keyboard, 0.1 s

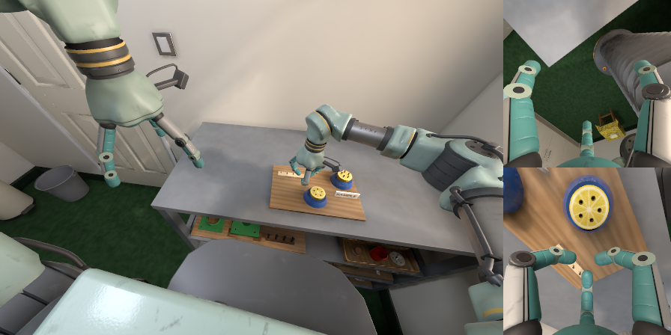R 194 493 396, 0 100 -1, -96 0 -28, 29, tips 0 -26 132, 18 10 133, -18 10 133. L -181 225 236, 0 100 0, 98 0 -21, 142, tips 0 82 147, 71 -41 147, -71 -41 147. Base. Camera 1431, 0 74 67, 100 0 0

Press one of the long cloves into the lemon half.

R> a13 f6 w14 x7 thumb 0 1 0 index -1 -1 0 middle 1 -1 0
